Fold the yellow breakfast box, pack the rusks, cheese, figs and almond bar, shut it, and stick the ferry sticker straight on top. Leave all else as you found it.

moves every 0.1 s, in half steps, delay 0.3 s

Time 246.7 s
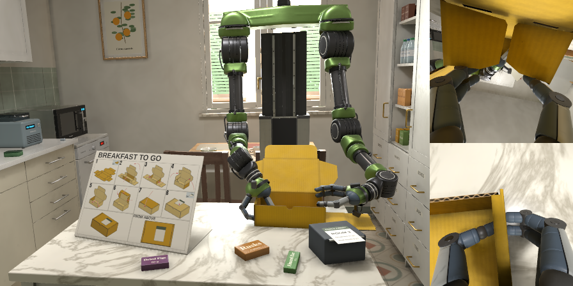C510 R532627562489586451402500521004t500491624i512513628m488513628e523567678 L587608564403512521480510403075t500547645i512454647m488454647e636563647

R501518501t500490502i500509501m500509501
Rt500481504i500518502m500519503
Rt500482504m500516502
Rt500487503i500510501m500515502
Rt500494502m500512503
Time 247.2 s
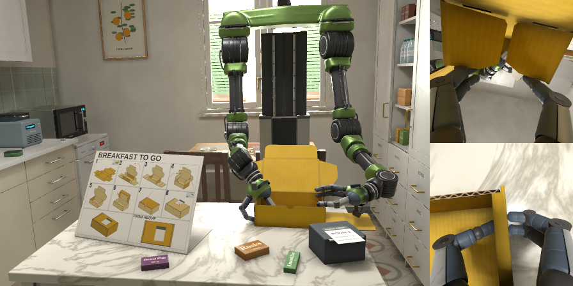C510 R532628563490588453402500521019t500484625i512519629m488519628e523567678 L588608564403512521480510403075t500547645i512454646m488454647e636563647

Rm500511503
Rt500498501m500510504
Rt500498501
hold
R499512501t500497501m500508505
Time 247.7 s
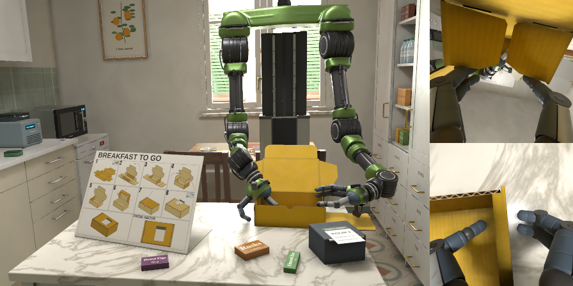C510 R533628563490587453402500521047t500468629i512532630m488532628e523567678 L588608564403512521480510403075t500547645i512454646m488454647e636563647

R499502501
R500484500m500508505
R500466500t500499500m500508505
R500440500t500501500
R500416503m500497499
R506406509506498494500m500493497
R514412517518498487500m500493497
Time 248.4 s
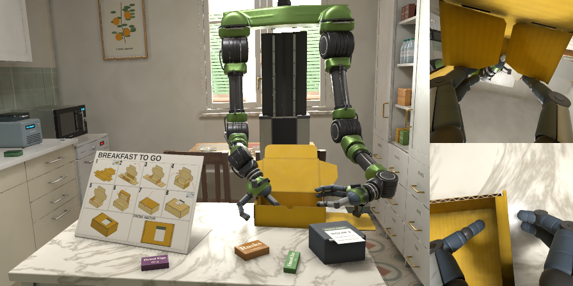C510 R532625562490587452402500521053t500465630i512532630m488539634e523567679 L587608563403512521480510403074t500545646i512454646m488454647e636564647

R524426524531496478500
R531446531541494471500m500498499 L499506504
R535458536547492465500
R537466540551492464500
R532472536545494466500
